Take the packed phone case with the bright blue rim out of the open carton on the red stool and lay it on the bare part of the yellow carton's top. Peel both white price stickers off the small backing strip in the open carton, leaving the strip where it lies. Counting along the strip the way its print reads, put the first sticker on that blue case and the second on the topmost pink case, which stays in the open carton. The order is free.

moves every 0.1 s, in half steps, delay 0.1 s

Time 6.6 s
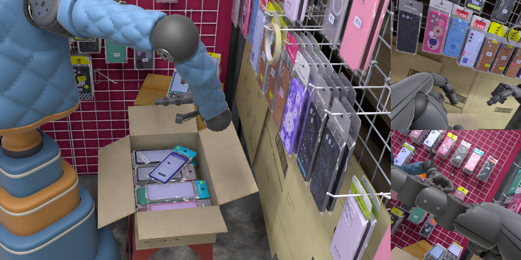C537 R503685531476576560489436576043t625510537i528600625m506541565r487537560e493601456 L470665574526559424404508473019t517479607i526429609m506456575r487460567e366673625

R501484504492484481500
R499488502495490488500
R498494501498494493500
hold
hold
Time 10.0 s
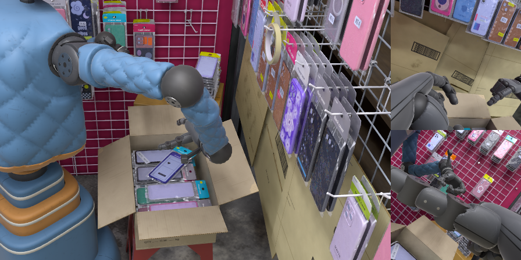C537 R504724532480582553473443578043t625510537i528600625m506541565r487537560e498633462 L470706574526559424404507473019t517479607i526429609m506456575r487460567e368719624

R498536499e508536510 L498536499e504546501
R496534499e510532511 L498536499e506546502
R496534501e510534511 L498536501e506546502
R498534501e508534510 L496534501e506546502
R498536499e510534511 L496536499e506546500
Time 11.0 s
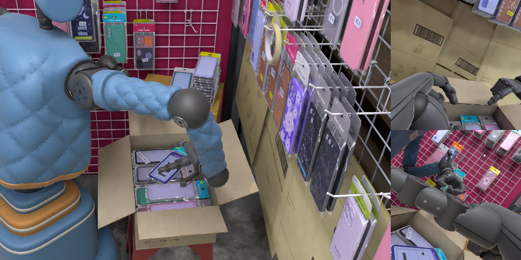C537 R504745532480582553473443578043t625510537i528600625m506541565r487537560e503651468 L470728575526559424404507473019t517479607i526429609m506456575r487460567e371745624

R498534499e509536513 L496534499e506546500
R498536499501500498500e511536513 L498536499e507546498
R498534499e509536513 L498534499e507546498
R498528499e509530513 L498530499e509546498
R496522499e509524515 L498522499e513544497
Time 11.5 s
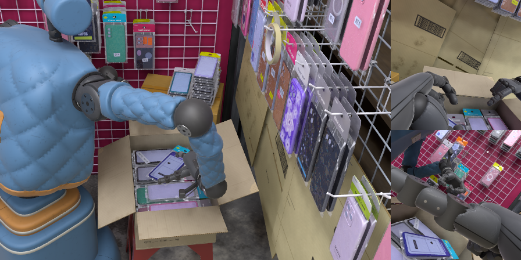C537 R504757532480582553472443577043t625510537i528600625m506541565r487537560e505661472 L470740574526559424404507473019t517479607i526429609m506456575r487460567e373761623

R496514499e506518510 L496512499501500498500e509530496
R498504499 L496504499e503514497
hold
R496500499502500501500
hold
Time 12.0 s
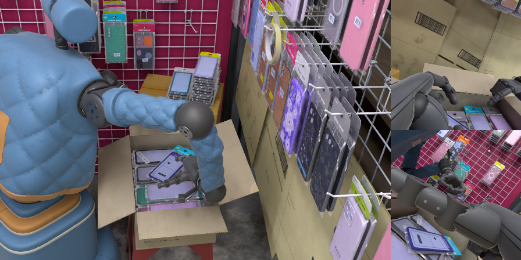C537 R504760532480582554472443577043t625510537i528600625m506541565r487537560e506663474 L469742574526559424404508473019t517479607i526429609m506456575r487460567e374765622

hold
hold
L498500499504506499500t500495500i500505500e509492529
L500504500511512497500e517482554
L499506502518518494500
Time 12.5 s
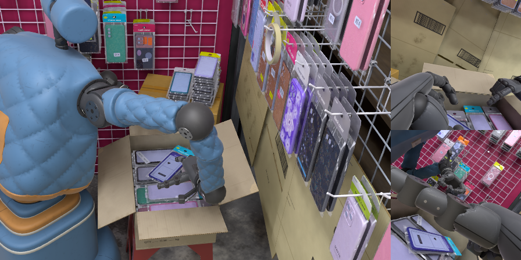C537 R504760532480582554472442577043t625510537i528600625m506541565r487537560e506664474 L470743574524561425403509476016t517477607i526431609m506456575r487460567e376763628

L499508502520522495500i500502500
R498496499 L500508500522526495500t500502500i500502499
L500508500522526493500t500497498i499507497m500500498r500500498
L500510500522526493500t499500500i500501500m500500501r500499500
L498510499522526493500t500496499i500503499m500500499r500500499
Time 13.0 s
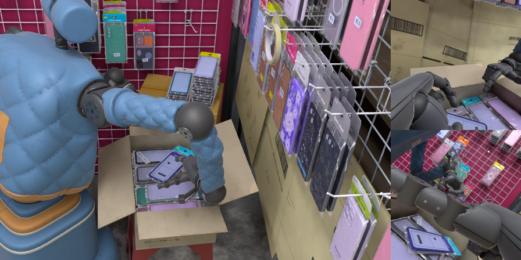C537 R504760532480582554472442577043t625510537i528600625m506541565r487537560e506663474 L470746575512575435401516501010t517473607i525438607m506456574r487460566e383757638

L498508499522526493500t500500501i500496501m500500501r500500501
L498510499524526494500i500497501
L499508498522526493500
L499508498522526493500
L498510499522526493500
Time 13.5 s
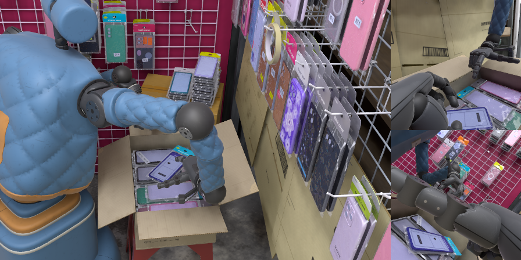C537 R504760532480582554472442577043t625510537i528600625m506541565r487537560e506663474 L469750575503586449406519527010t517472607i526435609m506456575r487460567e388751644

L498510499522526495500
L499510498522524495500
L499510498524524494500
L498510499524526494500
L496512499522526493500
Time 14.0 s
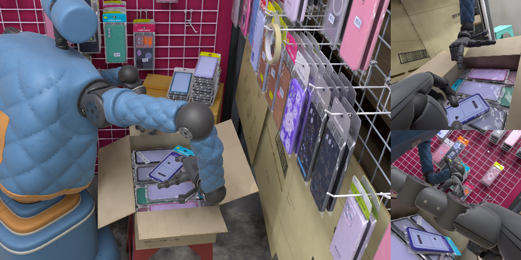C537 R504760532480582554472442577043t625510537i528600625m506541565r487537560e506663474 L469754576497596472418513556011t517472607i526434609m506456575r487460567e398742648

L494518500520524493500
L491526502520524493500
L486536505520524495500
L484540506519522497500
L486536507516516496500
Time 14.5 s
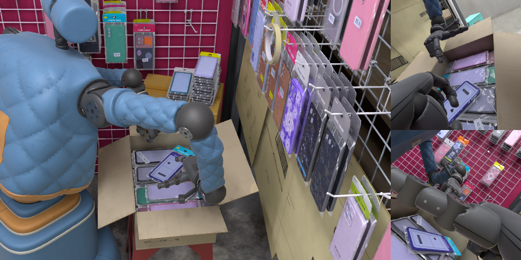C537 R504760532480582554472442577043t625510537i528600625m506541565r487537560e506663474 L468761577498600491433505574011t517472607i526434609m506456575r487460567e400739649

L489526503511512497500
L491512502
L496502501
hold
hold
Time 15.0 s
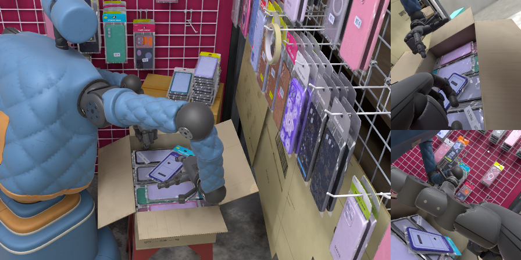C537 R504760532480582554472442577043t625510537i528600625m506541565r487537560e506663474 L466767578500600500440500580011t517472607i526434609m506456575r487460567e399739649

L496518501
L493538504500502500500
L492550506
L490554506
L492546506t500501500
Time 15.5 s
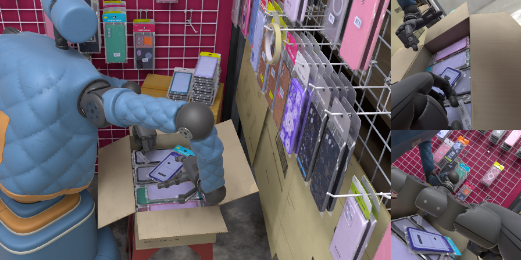C537 R504760532480582554472442577043t625510537i528600625m506541565r487537560e506663474 L465776579499600500441500581010t518472607i526434609m506456575r487460567e396742649

L496534507
L497522503
L498512501t499502501
hold
L497506503
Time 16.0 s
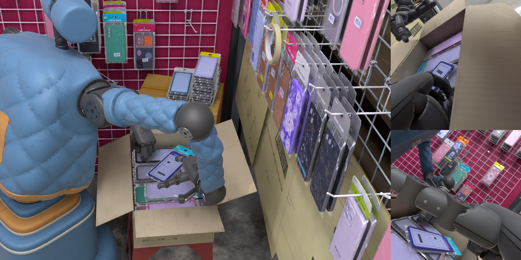C537 R504760532480582554472442577043t625510537i528600625m506541565r487537560e506663474 L464783580500600500441500581011t518473607i526435608m506456575r487460567e393745648

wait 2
L500500500i500499501
L501494498
L507492498499498498500
L511494497497498497500i500499501
L507500498497500497500
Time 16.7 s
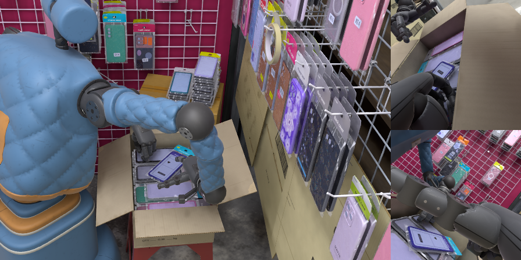C537 R504760532480582554472442577043t625510537i528600625m506541565r487537560e506663474 L465782579500600499440501580012t517474608i526434609m506456575r487460567e394745648

L502504499499498498500i500501500
L503504497499494498500i500501499
L505504495498492499500
L507502496500490500500t500500501
L507502496500488500500e505500495
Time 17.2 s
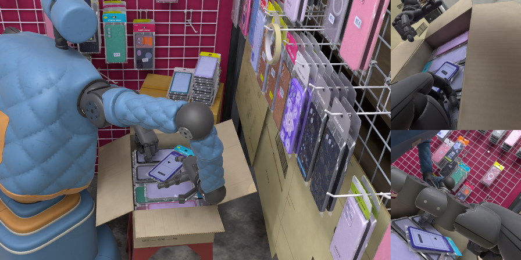C537 R504760532480582554472442577043t625510537i528600625m506541565r487537560e506663474 L467783578502600498437503578012t517474607i526435609m506456575r487460567e394746647

L506502493500488500500
L508502494500488500500
L506502493500490500500
L505502495501490498500
L507502496501488498500
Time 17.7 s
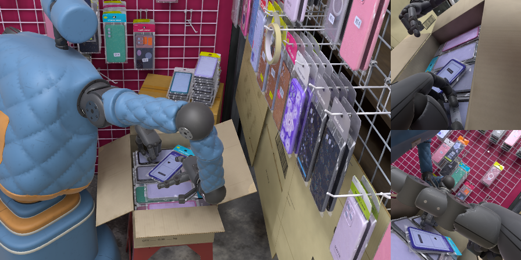C537 R504760532480582554472442577043t625510537i528600625m506541565r487537560e506663474 L470783577501600498429502571011t517473607i526435609m506456575r487460567e395746645

L507502496500488500500t500500502
L506502493500488500500
L506502493500488500500
L505502495500490500500
L505504495500490500500
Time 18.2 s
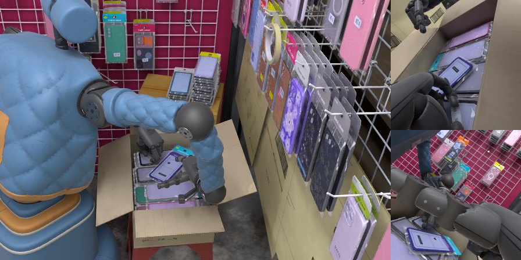C537 R504760532480582554472442577043t625510537i528600625m506541565r487537560e506663474 L472783575502600498422502563011t517473608i526435609m506456575r487460567e395748642

L503504497
hold
hold
hold
L498498501
L498492501500502500500t500501501
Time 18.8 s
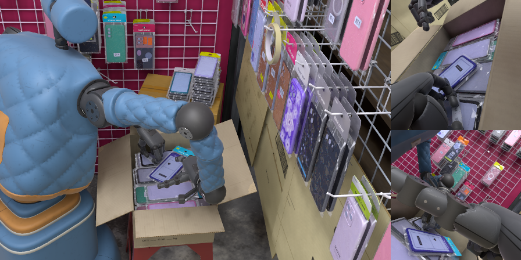C537 R504760532480582554472442577043t625510537i528600625m506541565r487537560e506663474 L473783575502600498419502559011t517473608i526435609m506456575r487460567e396748640

L498492501500506500500
L496494501501508498500
L497496503501510498500t500500499
L497496503500510500500
L497498503502510501500
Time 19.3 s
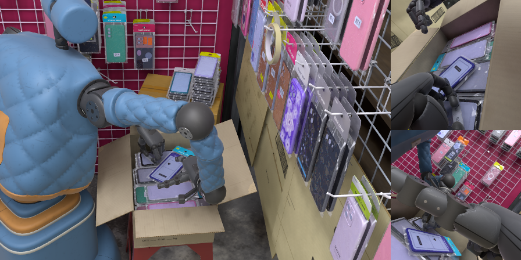C537 R504760532480582554472442577043t625510537i528600625m506541565r487537560e506663474 L473782576502600499424502565011t517473608i526435609m506456575r487460567e397747642

L498498501502510501500
L498496501499510502500
L495496503499510502500
L495498503500510500500
L498498501502510501500
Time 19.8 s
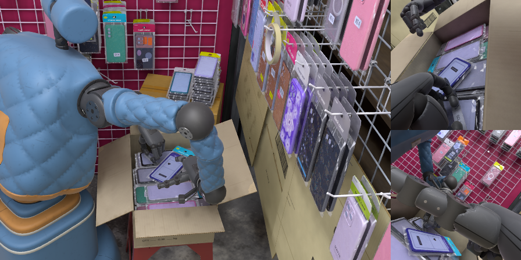C537 R504760532480582554472442577043t625510537i528600625m506541565r487537560e506663474 L472782576500600499430501571011t517473608i526435609m506456575r487460567e398745643

L498498501502510501500
L498498501500510500500
L497504503500506500500
L498508501
hold
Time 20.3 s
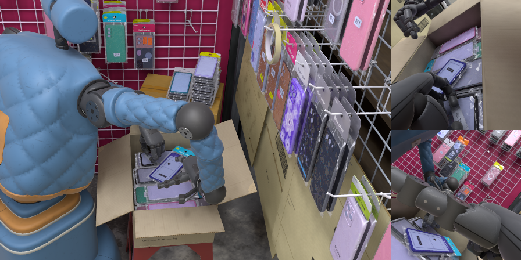C537 R504760532480582554472442577043t625510537i528600625m506541565r487537560e506663474 L472782577500600500436500577011t517473608i526435609m506456575r487460567e399744644

hold
L498504499t500498500i500502500
Lt500495500i500504500
L498506499
Li500504501
L498506501i500504501
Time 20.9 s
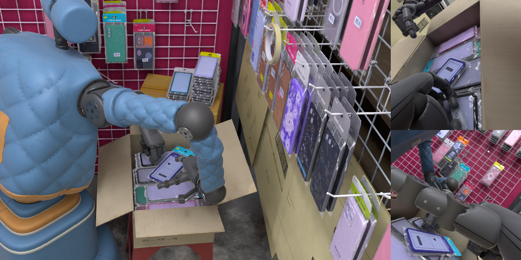C537 R504760532480582554472442577043t625510537i528600625m506541565r487537560e506663474 L472783577500600500436500577006t517469607i525438608m506456575r487460567e399744644

L498506501i500504501
L496508501500500500500t500498501i500504501
Lt500498501i500504500
L497510503500500500500t500498501i500504500
L497510503t500497501i500504501
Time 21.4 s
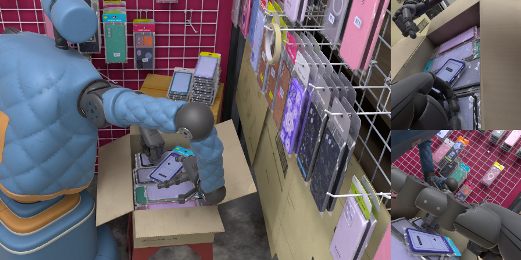C537 R504760532480582554472442577043t625510537i528600625m506541565r487537560e506663474 L472783577500600499436501577000t518466607i525445608m506456575r487460567e398744644

L497510503i500504501
L498512501500498500500t500497501
Lt500497501
L495514503500500500500i500501501
Lt499497501
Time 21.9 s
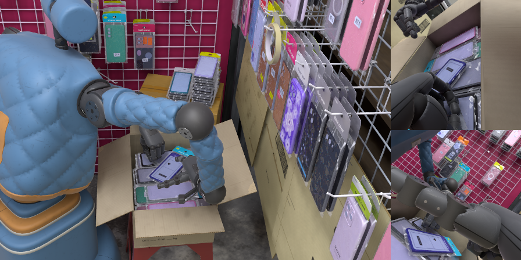C537 R504760532480582554472442577043t625510537i528600625m506541565r487537560e506663474 L472783577501600498436502577000t518463606i524449608m506456575r487460567e398745644

hold
Lt500497501
Lt500497501
hold
Lt500497501
Lt500501501i500501500
Lt500500499i500502499m500500498r500500498
L495514503501500498500m500500497r500500497
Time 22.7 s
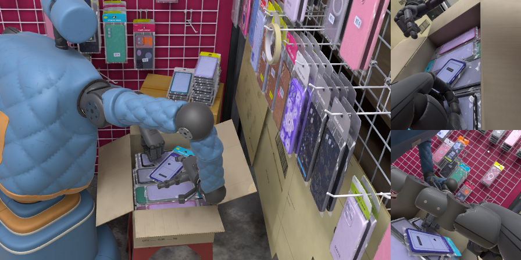C537 R504760532480582554472442577043t625510537i528600625m506541565r487537560e506664474 L473783577501600498436502577000t517460607i524449608m506456575r487460567e398745644

L495512503499500498500t500499500
Lt500499501m500500497r500500497
L495512505500498500500
L495512505498498499500
L495512503498500499500
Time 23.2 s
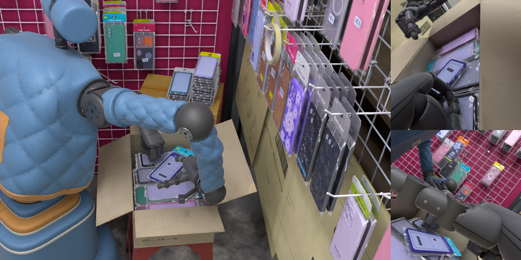C537 R504760532480582554472442577043t625510537i528600625m506541565r487537560e506663474 L473783577503600497436505577000t517461606i524449608m506456571r487460563e397745644

L495512503499500498500
hold
hold
L495512503498500499500
hold
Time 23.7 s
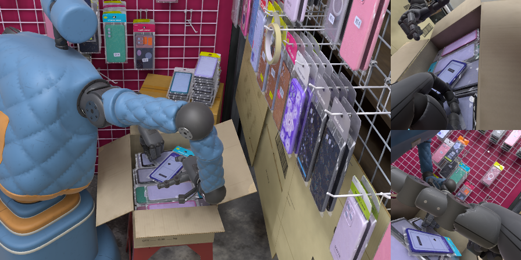C537 R504760532480582554472442577043t625510537i528600625m506541565r487537560e506663474 L473783577505600495436507577000t517460606i524449608m506456570r487460562e396746644

L495510503499500498500m500500499r500499499
hold
L495510503498500499500
L495512503498500499500
hold
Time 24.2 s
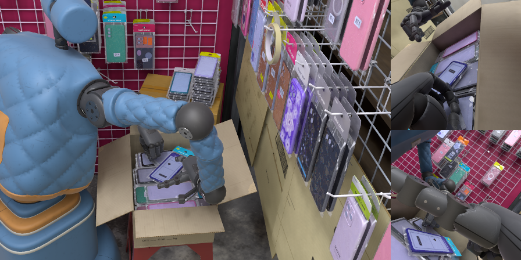C537 R504760532480582554472442577043t625510537i528600625m506541565r487537560e506663474 L473783577506599492437510577000t517460605i524449608m506456569r487459561e394746645

L496512501499498498500
hold
L495512503498500499500
L495512503498500499500
hold
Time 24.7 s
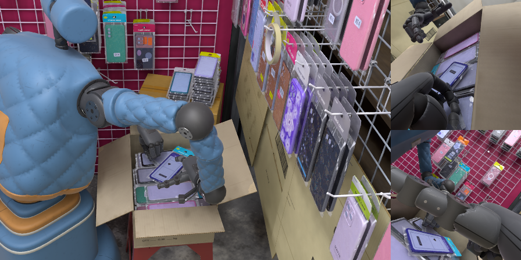C537 R504760532480582554472442577043t625510537i528600625m506541565r487537560e506663474 L473783577508599490437513576000t517460605i524449608m506456569r487459561e393747645

L496510501499500498500
hold
L495512503498500499500
L495512503498500499500
hold
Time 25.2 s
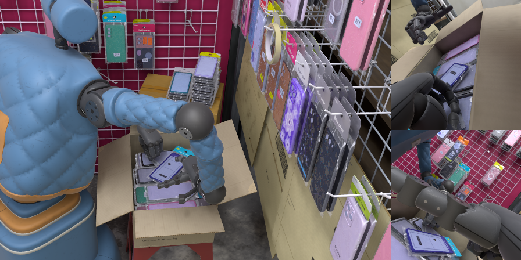C537 R504760532480582554472442577043t625510537i528600625m506541565r487537560e506663474 L473783577510599488437515576000t517460605i524449608m506456569r487459561e392748646

L496512501499498498500
hold
L495512503498500499500
L495512503498500499500
L495512503499500498500
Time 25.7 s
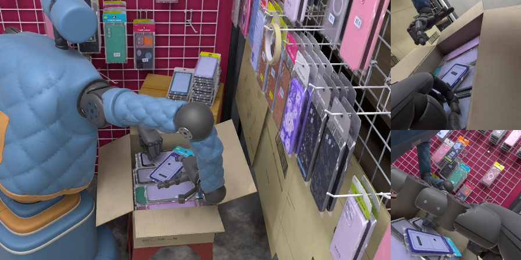C537 R504760532480582554472442577043t625510537i528600625m506541565r487537560e506663474 L473783577511598486437518576000t517459605i524449608m506456569r487459561e391748646

hold
L496512501
hold
hold
L498502499503500503500
L498492499507498506500
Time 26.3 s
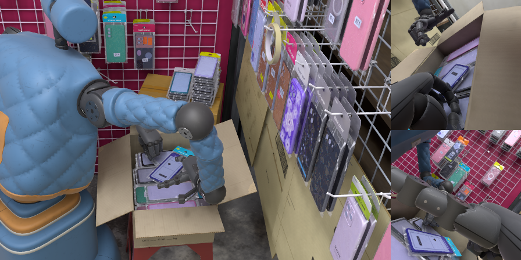C537 R504760532480582554472442577043t625510537i528600625m506541565r487537560e506663474 L472783577512598486437518576000t517459605i524449608m506456569r487459561e390748646

L500492500505498503500
L498494499502500501500
hold
L498496499
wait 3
L501498498
hold
